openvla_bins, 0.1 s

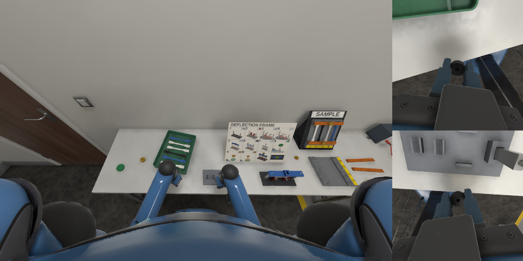R 151 322 775, 0 59 81, 97 -20 14, 24. L -127 302 771, 1 59 81, 87 40 -30, 24. Base. Head 0 54. Camera 897, 0 -59 -81

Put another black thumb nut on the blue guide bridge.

128 128 128 128 128 128 0 128 128 128 128 128 128 1 121 114 128 128 128
